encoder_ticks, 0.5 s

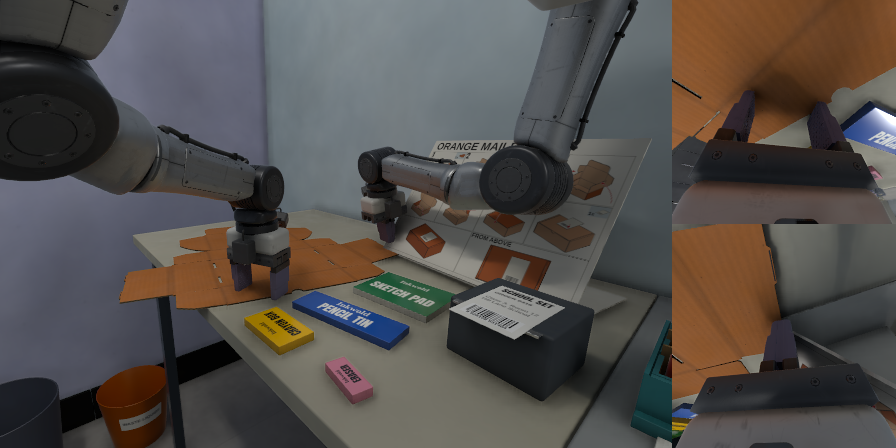R joints 3 -6 9 94 -17 -98 6, 409 -275 41, -5 -17 -98, -27 -94 18, 0. L joints 37 23 -81 86 42 -73 -3, 411 75 15, 2 -3 -100, -93 -36 -1, 67. Torso joints 497. Base. Camera -85 368 260, 70 -67 -23, -69 -72 1
2082,1977,2145,3123,1854,934,2115,0,2469,2310,1128,3030,2523,1217,2017,67,497,0,0,2048

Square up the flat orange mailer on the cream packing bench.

2070,1994,2155,3119,1852,946,2106,0,2456,2315,1121,3004,2520,1225,2013,67,495,0,0,2048
